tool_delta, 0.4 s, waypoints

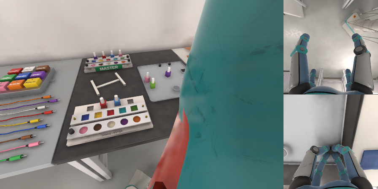R 294 357 436, -1 100 0, 85 1 -52, 12, tips 0 -13 124, 13 0 124, 0 12 124, -13 0 124. L -458 -151 -327, 0 100 0, 50 0 87, 126, tips 0 73 123, 73 0 123, 0 -73 123, -73 0 123. Base. Head -60 45. Camera 376, 0 71 71, 100 0 0

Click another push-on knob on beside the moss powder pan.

R500500495500500500488t500513492i480500487m500481488r520500487 L500500500 B500500500
